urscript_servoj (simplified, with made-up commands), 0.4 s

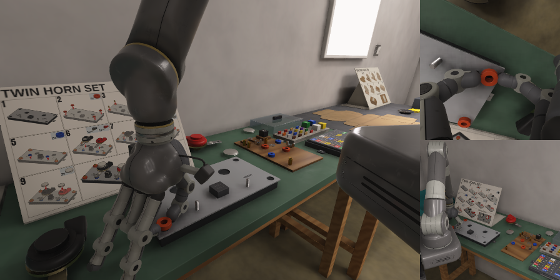R joints -65 34 6 120 -15 31 -73, 218 433 32, 0 0 -100, -78 63 0, 24, tips 0 -26 158, 30 106 171, 0 21 160, -30 114 166. Torso joints 759. Camera -110 383 327, 93 -10 -36, -11 -99 0
servoj([-1.1320, 0.5952, 0.1021, 2.0863, -0.2635, 0.5369, -1.2726])
rq_move(215)
set_thumb([0.000, -0.026, 0.158])
set_index([0.030, 0.106, 0.171])
set_middle([0.000, 0.021, 0.160])
set_ring([-0.030, 0.114, 0.166])
set_torso([0.759])

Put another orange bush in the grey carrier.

servoj([-1.1298, 0.5849, 0.1049, 2.0867, -0.2654, 0.5481, -1.2765])
rq_move(200)
set_thumb([0.000, -0.030, 0.158])
set_middle([0.000, 0.026, 0.160])
